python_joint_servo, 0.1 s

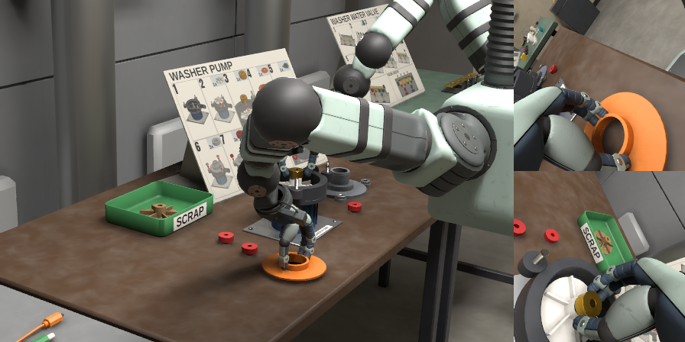R joints 143 8 52 124 37 6 -3, 429 7 120, -1 -1 -100, 91 42 -1, 28, tips 14 19 104, 21 60 106, 6 60 106, -9 34 50. L joints 136 61 27 131 29 -23 -117, 327 185 24, -1 0 -100, 8 100 0, 45, tips 13 -9 105, 21 -67 105, 5 -68 105, -9 -36 47. Torso joints 659. Base. Camera -331 1405 643, 49 -81 -32, -85 -53 3
right.servo_j([2.503, 0.133, 0.907, 2.167, 0.638, 0.111, -0.044])
right.gripper.move(0.028)
right.move_thumb(0.014, 0.019, 0.104)
right.move_index(0.021, 0.060, 0.106)
right.move_middle(0.006, 0.060, 0.106)
right.move_ring(-0.009, 0.034, 0.050)
left.servo_j([2.378, 1.057, 0.475, 2.293, 0.505, -0.403, -2.049])
left.gripper.move(0.045)
left.move_thumb(0.013, -0.009, 0.105)
left.move_index(0.021, -0.067, 0.105)
left.move_middle(0.005, -0.068, 0.105)
left.move_ring(-0.009, -0.036, 0.047)
torso.move(0.659)
base.move(0.000, 0.000, 0.000)

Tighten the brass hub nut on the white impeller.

right.servo_j([2.507, 0.239, 0.706, 2.108, 0.205, -0.057, -0.683])
right.gripper.move(0.033)
right.move_thumb(0.013, 0.017, 0.104)
right.move_index(0.020, 0.064, 0.105)
right.move_middle(0.006, 0.062, 0.105)
right.move_ring(-0.009, 0.034, 0.054)
left.servo_j([2.381, 1.058, 0.474, 2.293, 0.507, -0.406, -2.049])
left.gripper.move(0.030)
left.move_thumb(0.014, -0.025, 0.103)
left.move_index(0.019, -0.059, 0.104)
left.move_middle(0.005, -0.061, 0.104)
